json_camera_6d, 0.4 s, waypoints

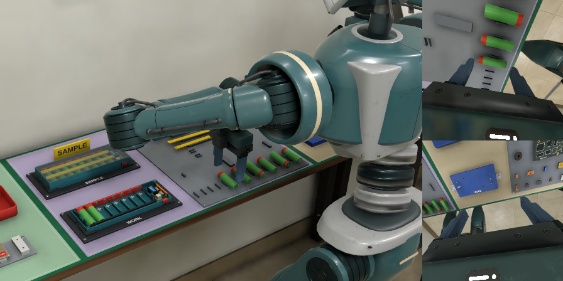R 405 -226 1793, -4 86 52, 80 -28 52, 110. L 43 70 1612, -5 86 52, 60 44 -67, 75. Base. Camera 934, 5 -86 -52
{"right": {"position": [0.405, -0.226, 1.793], "rotation": [-0.595, -0.433, 0.677, 0.803, -0.283, 0.525], "gripper": 0.110}, "left": {"position": [0.043, 0.070, 1.612], "rotation": [0.801, -0.277, 0.531, 0.597, 0.437, -0.673], "gripper": 0.075}, "base": [0.000, 0.000, 0.000]}

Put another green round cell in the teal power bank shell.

{"right": {"position": [0.405, -0.226, 1.793], "rotation": [-0.598, -0.434, 0.674, 0.800, -0.284, 0.528], "gripper": 0.110}, "left": {"position": [0.043, 0.084, 1.621], "rotation": [0.800, -0.278, 0.532, 0.599, 0.436, -0.672], "gripper": 0.074}, "base": [0.000, 0.000, 0.000]}
